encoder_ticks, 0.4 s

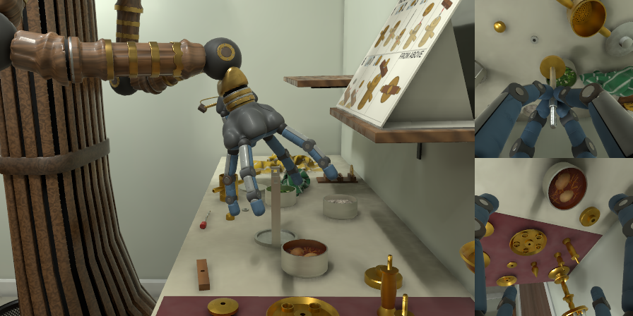R joints -78 -40 60 113 16 -72 46, 559 -400 976, 40 -13 -91, 86 -28 42, 195, tips 0 -110 179, 109 0 179, 0 109 179, -109 0 179. L joints -25 -18 1 124 -8 -92 -22, 447 121 989, 28 3 -96, -68 71 -18, 6, tips 0 13 178, 14 0 179, 0 -13 178, -11 0 178. Torso joints 647. Camera 588 -1237 1209, -13 97 -19, 99 13 -2
1156,1588,2731,3329,2232,1233,2574,195,0,-110,179,109,0,179,0,109,179,-109,0,179,1760,1848,2062,3455,1962,1004,1797,6,0,13,178,14,0,179,0,-13,178,-11,0,178,647

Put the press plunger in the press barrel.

1155,1589,2732,3327,2232,1234,2573,195,0,-110,179,109,0,179,0,109,179,-109,0,179,1777,1722,2090,3550,1985,1035,1766,0,0,-1,170,-8,0,165,0,8,165,10,0,165,647
